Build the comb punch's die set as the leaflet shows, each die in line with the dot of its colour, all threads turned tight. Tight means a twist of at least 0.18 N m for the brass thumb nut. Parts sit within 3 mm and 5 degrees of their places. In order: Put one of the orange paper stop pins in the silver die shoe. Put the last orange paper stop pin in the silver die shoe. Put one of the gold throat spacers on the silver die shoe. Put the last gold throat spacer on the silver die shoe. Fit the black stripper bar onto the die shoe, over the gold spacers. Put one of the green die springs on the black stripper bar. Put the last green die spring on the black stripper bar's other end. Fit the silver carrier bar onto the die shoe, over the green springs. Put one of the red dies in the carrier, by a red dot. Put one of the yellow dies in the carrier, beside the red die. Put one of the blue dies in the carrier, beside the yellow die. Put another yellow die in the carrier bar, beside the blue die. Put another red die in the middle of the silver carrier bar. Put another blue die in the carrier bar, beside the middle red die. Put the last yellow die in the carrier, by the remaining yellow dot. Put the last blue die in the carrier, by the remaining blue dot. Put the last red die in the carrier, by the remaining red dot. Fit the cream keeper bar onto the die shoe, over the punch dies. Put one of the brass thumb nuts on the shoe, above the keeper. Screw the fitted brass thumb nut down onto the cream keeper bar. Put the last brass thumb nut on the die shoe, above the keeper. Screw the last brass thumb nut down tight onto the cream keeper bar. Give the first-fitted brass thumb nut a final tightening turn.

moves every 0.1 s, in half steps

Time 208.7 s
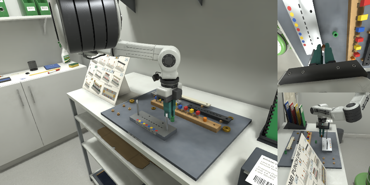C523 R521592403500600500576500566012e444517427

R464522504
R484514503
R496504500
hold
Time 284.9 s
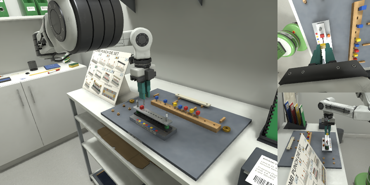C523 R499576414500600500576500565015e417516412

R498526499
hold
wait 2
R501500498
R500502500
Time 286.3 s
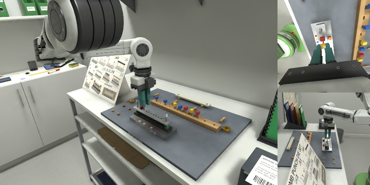C523 R499583414500600500576500565015e417520411

R500510500
R500508500
R500508500
R500510500
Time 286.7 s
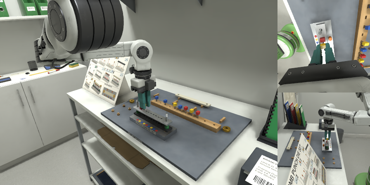C523 R499585414500600500576500565015e417521410

R500510500
R500510500
R500510500
R500510500
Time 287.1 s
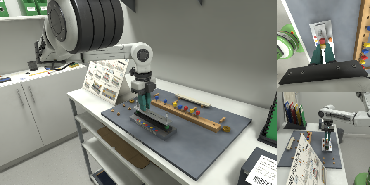C523 R499588414500600500576500565015e417522410

R500508500500500500511
hold
hold
hold
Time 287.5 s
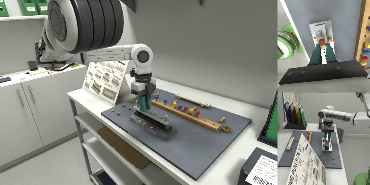C523 R499589414500600500576500565023e417523410

hold
hold
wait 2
R500478500500500500508
R501458503
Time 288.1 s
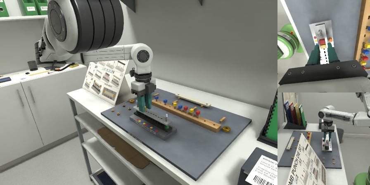C523 R499587414500600500576500565026e417522410

R507458515
R515472535
R526490563
R536506586
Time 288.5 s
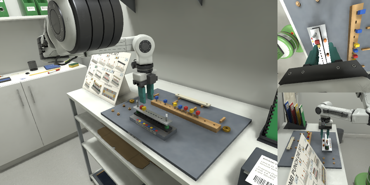C523 R502581422500600500576500565034e420518414

R542516599e551498536
R542522599e555498535
R541528596
R537530590
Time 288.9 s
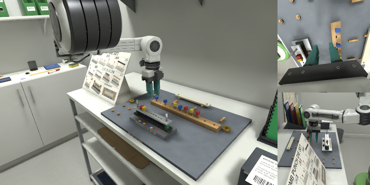C523 R511586443500600499576501565034e432519421

R527528570503500499500
R519522546
R509514522
hold
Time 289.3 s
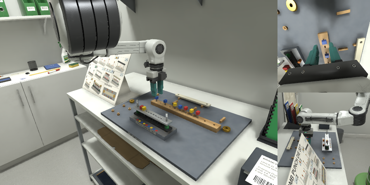C523 R516590454500600499576500565034e440521424

hold
hold
R500508500
R500518500
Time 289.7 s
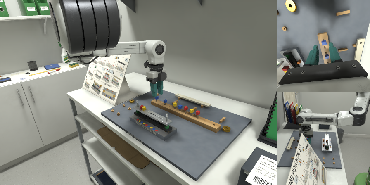C523 R516591454500600500576500565034e440522424

R501524498
R501524498500500500466
R500516500
R500508500
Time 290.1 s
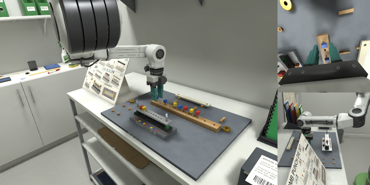C523 R516596454500600500576500565034e440524423

R500502500
hold
hold
hold
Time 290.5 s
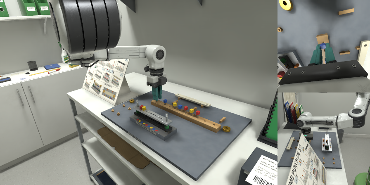C523 R516596454500600500576500565015e440525423

hold
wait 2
R500478500
R499454497e493470506
R494436483
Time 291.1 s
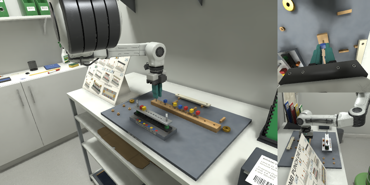C523 R516592454500600500576500565015e440522424

R488428464
R481434442
R475442425
R471452412e456478481
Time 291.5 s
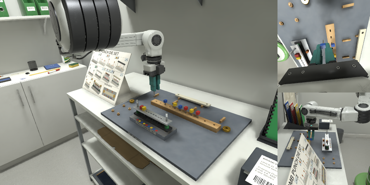C523 R512578442500600501576499565015e432515422

R469460410e458480480
R468470407e459486478
R468476407
R471488412
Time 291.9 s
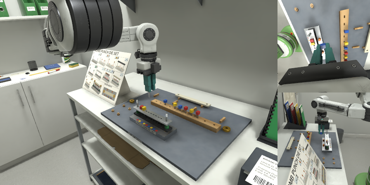C523 R505571423500600501576499565015e423512417

R475500423
R485520450
R494536476
R498542493
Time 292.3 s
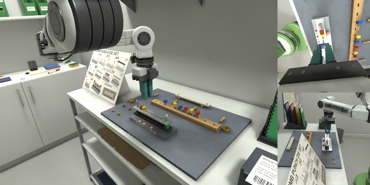C523 R502574411500600500576500565015e419516414

R501538498
R500522500
hold
R500500500
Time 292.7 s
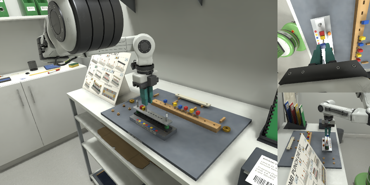C523 R502580411500600500576500565015e419519413

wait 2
R500502500
R500504500
R500506500
R500508500
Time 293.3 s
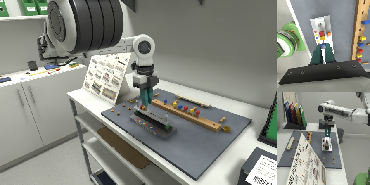C523 R502581411500600500576500565015e419519413

R500510500
R500510500
R499510497
R499512497
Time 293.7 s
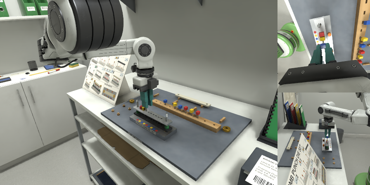C523 R502583411500600500576500565015e419521412

R500512500
R500510500
R500510500
R500510500
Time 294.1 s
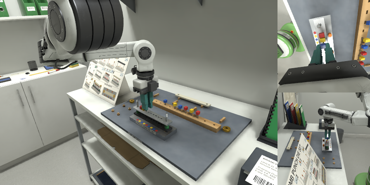C523 R502585411500600500576500565015e419522412

R500510500
R500512500
R500512500
R500510500500500500511
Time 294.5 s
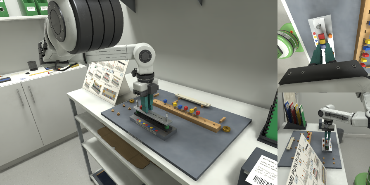C523 R502588411500600500576500565015e419523411

hold
R500502500
hold
hold
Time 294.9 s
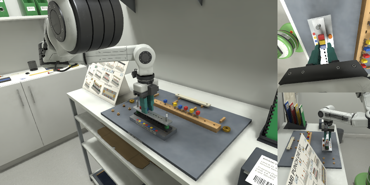C523 R502589411500600500576500565026e419524411

hold
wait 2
R499478497500500500508
R502458501
R514458507
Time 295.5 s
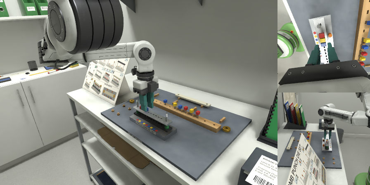C523 R502585411500600500576500565026e419522412

R528472517
R552488532
R575502545
R586516549e585504546
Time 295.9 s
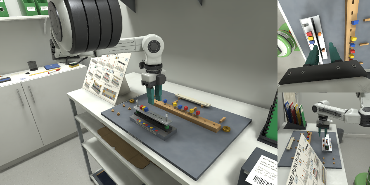C523 R512581418500600500576500565034e430521419

R586522549
R584528550
R579530546
R560526535
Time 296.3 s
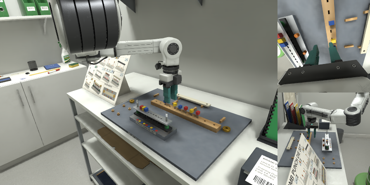C523 R530587428500600499576501565034e448523426

R538522523
R519514511
hold
hold
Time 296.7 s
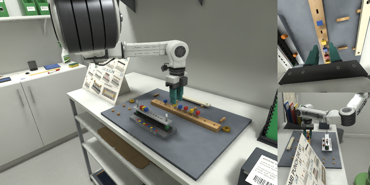C523 R536590431500600500576500565034e454525427

hold
R498508499
R498518499
R500524500
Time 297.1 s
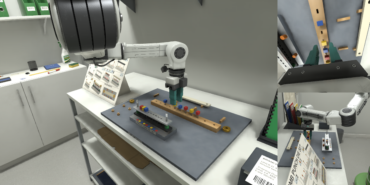C523 R536592431500600500576500565034e453526427

R500524500500500500466
R500516500
R500508500
hold
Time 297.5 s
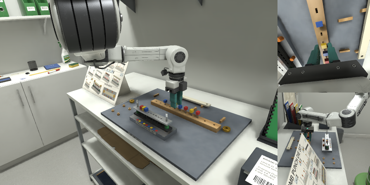C523 R536596431500600500576500565022e454528426

hold
hold
hold
R500476500
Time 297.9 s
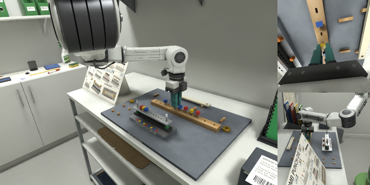C523 R536596431500600500576500565015e454528426

R497450497e495470509
R485430488e482458508
R470420478
R453422466
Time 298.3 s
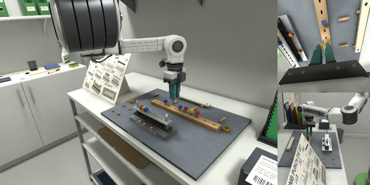C523 R532582429500600500576500565015e450520428

R439430456
R429442450
R424452446
R421472443e426482469
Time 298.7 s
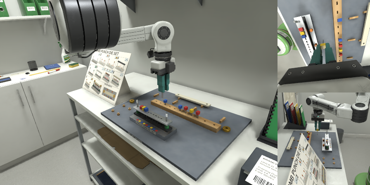C523 R518569419500600500576500565015e435515424

R425492444
R440522454
R458548470
R480554486
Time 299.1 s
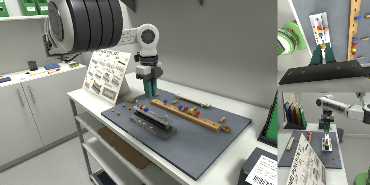C523 R505573409500600500576500565015e422517416

R493542495
R498524499
hold
hold
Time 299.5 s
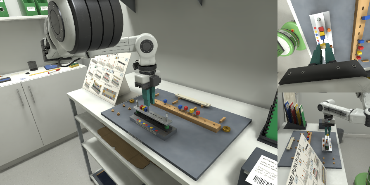C523 R504579409500600500576500565015e421521414

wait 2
R502502501
R500506500
R501508498
R501508498
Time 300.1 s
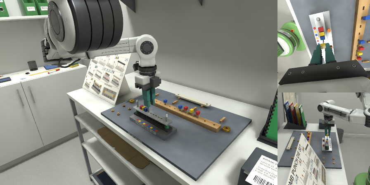C523 R504581409500600500576500565015e421521414

R500510500
R500510500
R500510500
R500510500
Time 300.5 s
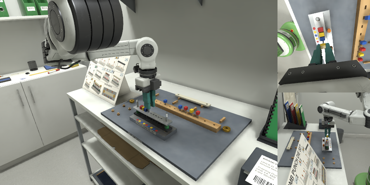C523 R504583409500600500576500565015e422522413

R500510500
R500510500
R500510500
R498510499
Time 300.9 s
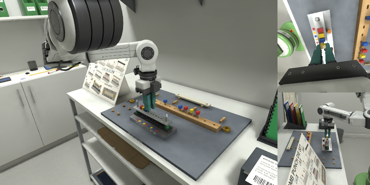C523 R504585409500600500576500565015e422524413

R500510500
R500510500
R501510498
R501510498
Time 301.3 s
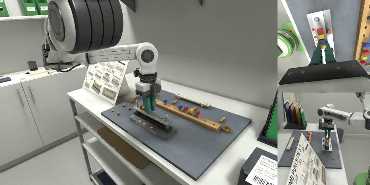C523 R504588408500600500576500565015e421525412

R500510500
R500508500500500500511
hold
hold
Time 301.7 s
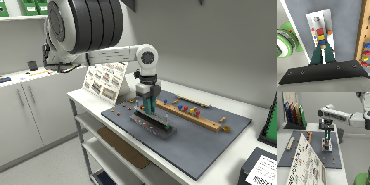C523 R504589409500600500576500565015e422526412

hold
hold
hold
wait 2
R500478500500500500508
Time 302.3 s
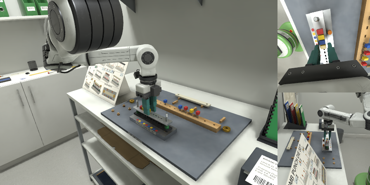C523 R504589409500600500576500565026e422526412

R502458501
R518458504
R539470510
R566488518
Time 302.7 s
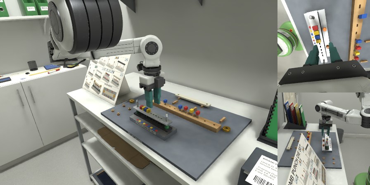C523 R510581410500600500576500565034e426522416

R590502522
R603514527
R605520528e603510538
R601526527e600508529
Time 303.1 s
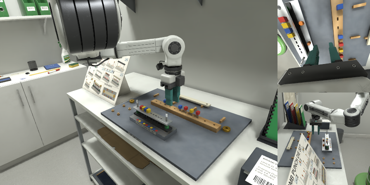C523 R531584416499600499576501565034e447525426

R595528526
R571526520
R546522513
R523512506
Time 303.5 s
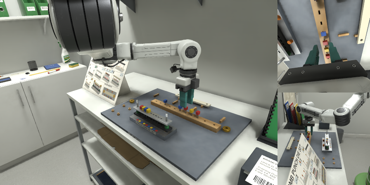C523 R545589420499600499576501565034e463527428

hold
hold
hold
R500508500
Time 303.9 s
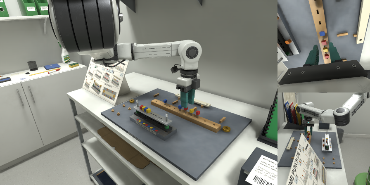C523 R545590420500600500576500565034e463527428

R500518500
R500524500
R500524500500500500466
R501518498
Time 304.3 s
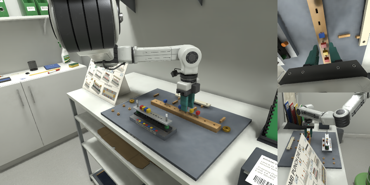C523 R546595420500600500576500565034e463530427

R500508500
R500502500
hold
hold
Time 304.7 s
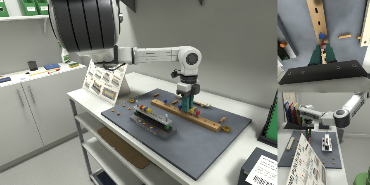C523 R546595420500600500576500565016e463531427

hold
hold
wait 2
R500476500
R496450499
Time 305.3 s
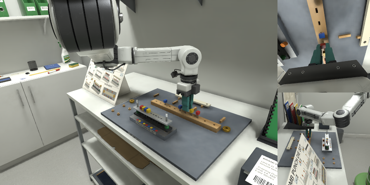C523 R546594420500600500576500565015e463530427

R485428494
R470416489e472454511
R447418481
R431432474
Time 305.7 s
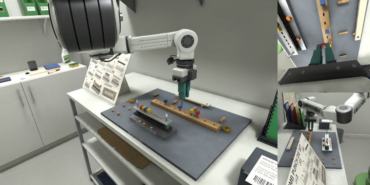C523 R539577418500600500576500565015e457521429

R417450471
R407464468
R404480465
R404496465e406494461
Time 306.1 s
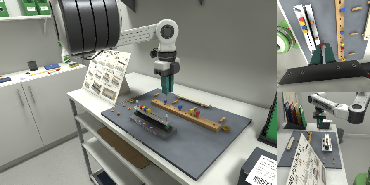C523 R520569411500600500576499565015e439519424

R417520470
R436538476
R464546487
R487540495
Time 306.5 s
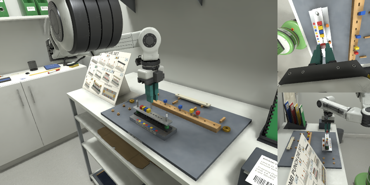C523 R507575406500600500576500565015e425521416

R498524499
hold
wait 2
R500500500
R500502500
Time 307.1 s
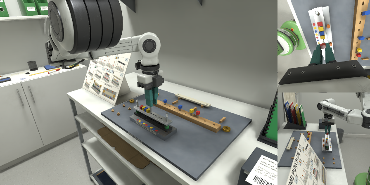C523 R506579406500600500576500565015e424523415

R500506500
R500508500
R501510498
R500510500
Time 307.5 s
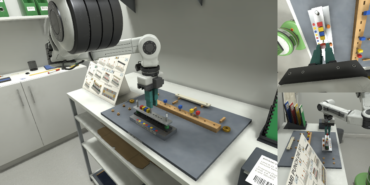C523 R506580406500600500576500565015e424524415

R500510500
R500510500
R501512498
R501510498
